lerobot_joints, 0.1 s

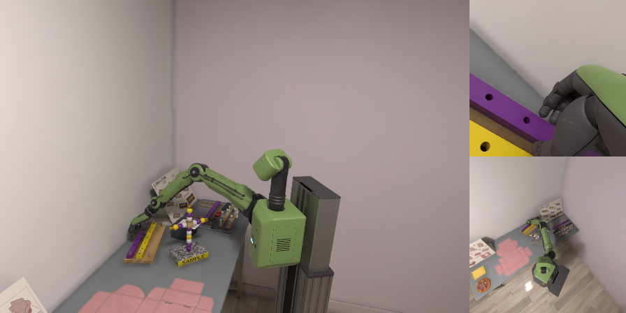R joints -62 139 72 7 149, 614 -477 47, 0 0 -100, 98 -20 0, 31, tips 15 24 124, 24 70 125, 6 70 125, -10 43 56. Torso joints 571. Base. Camera 486 962 895, -25 -93 -26, -97 24 6
{"j1.pos": -61.6, "j2.pos": 138.7, "j3.pos": 71.9, "j4.pos": 7.5, "j5.pos": 148.5, "grip.pos": 32, "thumb_x.pos": 15.0, "thumb_y.pos": 24.0, "thumb_z.pos": 124.4, "index_x.pos": 24.1, "index_y.pos": 69.8, "index_z.pos": 125.3, "middle_x.pos": 6.1, "middle_y.pos": 70.0, "middle_z.pos": 125.0, "ring_x.pos": -9.9, "ring_y.pos": 43.5, "ring_z.pos": 55.8, "t1.pos": 570.7, "forward.pos": 0.0, "left.pos": 0.0, "turn_left.pos": 0.0}

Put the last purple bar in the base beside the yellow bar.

{"j1.pos": -61.6, "j2.pos": 138.7, "j3.pos": 71.9, "j4.pos": 7.5, "j5.pos": 148.6, "grip.pos": 33, "thumb_x.pos": 15.0, "thumb_y.pos": 23.4, "thumb_z.pos": 124.5, "index_x.pos": 24.1, "index_y.pos": 70.2, "index_z.pos": 125.3, "middle_x.pos": 6.1, "middle_y.pos": 70.3, "middle_z.pos": 125.0, "ring_x.pos": -9.9, "ring_y.pos": 42.0, "ring_z.pos": 60.3, "t1.pos": 570.7, "forward.pos": 0.0, "left.pos": 0.0, "turn_left.pos": 0.0}
